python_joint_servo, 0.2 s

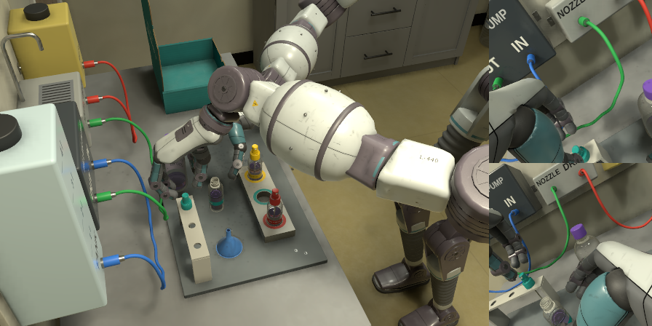R joints 47 39 -58 106 0 -34 121, 715 2 85, 31 81 -50, 93 -36 0, 49, tips 21 23 153, 30 93 154, 6 93 155. L joints 81 36 -72 95 38 -73 58, 806 94 159, 0 0 -100, -100 2 0, 32, tips 21 -32 153, 29 -84 155, 5 -84 155. Torso joints 517. Base. Camera 890 853 901, -20 -71 -67, -96 29 -2
right.servo_j([0.821, 0.673, -1.008, 1.847, -0.005, -0.598, 2.119])
right.gripper.move(0.049)
right.move_thumb(0.021, 0.023, 0.153)
right.move_index(0.030, 0.093, 0.154)
right.move_middle(0.006, 0.093, 0.155)
left.servo_j([1.416, 0.620, -1.256, 1.663, 0.663, -1.274, 1.017])
left.gripper.move(0.032)
left.move_thumb(0.021, -0.032, 0.153)
left.move_index(0.029, -0.084, 0.155)
left.move_middle(0.005, -0.084, 0.155)
torso.move(0.517)
base.move(0.000, 0.000, 0.000)

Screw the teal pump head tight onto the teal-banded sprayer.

right.servo_j([0.822, 0.670, -1.009, 1.842, -0.005, -0.596, 2.118])
right.move_thumb(0.022, 0.022, 0.154)
right.move_index(0.030, 0.092, 0.154)
left.servo_j([1.414, 0.619, -1.256, 1.661, 0.662, -1.272, 1.017])
